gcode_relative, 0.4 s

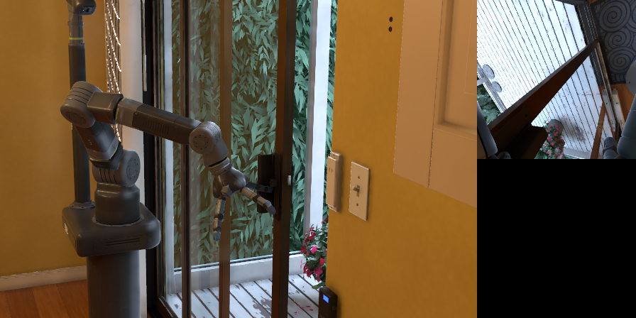R 268 -472 959, 41 -20 -89, -28 90 -33, 150, tips 0 -113 127, 115 0 129, 0 113 129, -124 14 117. Camera -470 -2193 1585, 37 90 -24, 93 -38 1

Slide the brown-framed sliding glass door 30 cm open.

G91 G1 X-0.4 Y1.5 Z0.0 A0.1 B-0.1 C0.0 S150.1
M100 (ring) 6.4 -3.3 8.4
